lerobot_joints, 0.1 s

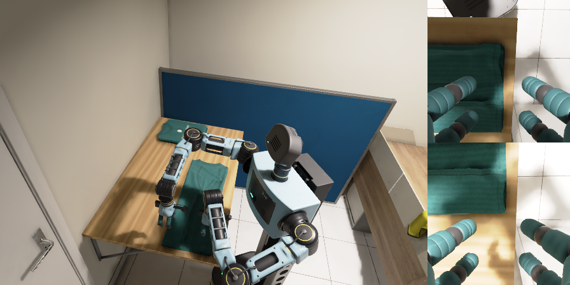R joints 97 36 -101 96 95 -83 -1, 490 -132 217, 0 0 -100, 50 87 -1, 39, tips 19 -28 131, 19 28 131, -19 28 131, -19 -28 131. L joints 70 11 -77 113 -105 106 158, 322 -34 217, 0 0 -100, 50 87 0, 40, tips 19 29 131, 19 -28 131, -19 -28 131, -19 28 131. Torso joints 743. Base. Camera 601 580 1259, -30 -72 -62, -94 33 8
{"right_j1.pos": 96.7, "right_j2.pos": 36.0, "right_j3.pos": -100.6, "right_j4.pos": 95.8, "right_j5.pos": 94.6, "right_j6.pos": -83.1, "right_j7.pos": -0.9, "right_grip.pos": 35, "right_thumb_x.pos": 18.6, "right_thumb_y.pos": -27.7, "right_thumb_z.pos": 131.1, "right_index_x.pos": 18.6, "right_index_y.pos": 27.7, "right_index_z.pos": 131.0, "right_middle_x.pos": -18.6, "right_middle_y.pos": 27.9, "right_middle_z.pos": 131.1, "right_ring_x.pos": -18.6, "right_ring_y.pos": -28.1, "right_ring_z.pos": 131.0, "left_j1.pos": 70.3, "left_j2.pos": 11.1, "left_j3.pos": -77.0, "left_j4.pos": 112.8, "left_j5.pos": -105.0, "left_j6.pos": 105.6, "left_j7.pos": 157.6, "left_grip.pos": 36, "left_thumb_x.pos": 18.7, "left_thumb_y.pos": 28.6, "left_thumb_z.pos": 130.8, "left_index_x.pos": 18.6, "left_index_y.pos": -28.1, "left_index_z.pos": 130.6, "left_middle_x.pos": -18.6, "left_middle_y.pos": -28.3, "left_middle_z.pos": 130.7, "left_ring_x.pos": -18.6, "left_ring_y.pos": 28.1, "left_ring_z.pos": 130.7, "t1.pos": 742.9, "forward.pos": 0.0, "left.pos": 0.0, "turn_left.pos": 0.0}

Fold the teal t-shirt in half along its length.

{"right_j1.pos": 96.7, "right_j2.pos": 36.0, "right_j3.pos": -100.7, "right_j4.pos": 95.7, "right_j5.pos": 94.5, "right_j6.pos": -83.0, "right_j7.pos": -0.9, "right_grip.pos": 35, "right_thumb_x.pos": 18.6, "right_thumb_y.pos": -27.8, "right_thumb_z.pos": 131.0, "right_index_x.pos": 18.6, "right_index_y.pos": 27.8, "right_index_z.pos": 131.0, "right_middle_x.pos": -18.6, "right_middle_y.pos": 27.6, "right_middle_z.pos": 131.1, "right_ring_x.pos": -18.6, "right_ring_y.pos": -28.2, "right_ring_z.pos": 131.0, "left_j1.pos": 70.1, "left_j2.pos": 11.0, "left_j3.pos": -77.2, "left_j4.pos": 112.7, "left_j5.pos": -105.2, "left_j6.pos": 105.4, "left_j7.pos": 157.5, "left_grip.pos": 36, "left_thumb_x.pos": 18.7, "left_thumb_y.pos": 29.2, "left_thumb_z.pos": 131.0, "left_index_x.pos": 18.6, "left_index_y.pos": -28.8, "left_index_z.pos": 130.9, "left_middle_x.pos": -18.6, "left_middle_y.pos": -28.2, "left_middle_z.pos": 130.7, "left_ring_x.pos": -18.6, "left_ring_y.pos": 28.4, "left_ring_z.pos": 130.8, "t1.pos": 716.0, "forward.pos": 0.0, "left.pos": 0.1, "turn_left.pos": 0.0}
